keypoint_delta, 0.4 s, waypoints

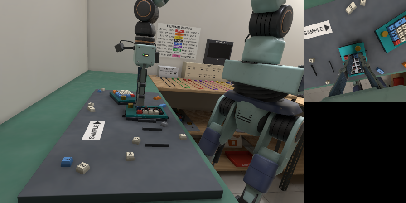R -26 174 593, 0 100 -1, -17 1 99, 23. Camera 253, 3 29 96, 100 -10 0

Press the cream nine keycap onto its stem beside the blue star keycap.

R545495449526500507478500493
